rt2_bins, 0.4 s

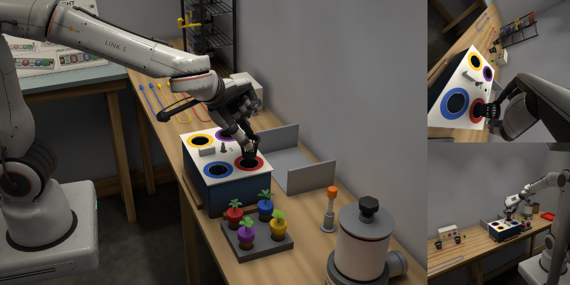R 590 2 192, 52 -14 -84, 26 96 0, 29, tips 22 32 176, 21 101 178, 9 64 89, -15 60 80, -31 60 73. Base. Camera 303 -970 800, 17 83 -52, 97 -22 -3

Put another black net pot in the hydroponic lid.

0 128 128 107 128 128 128 229 127 128 129 128 128 128 128 128 128 128 128 128 128 128 128 128 128 128
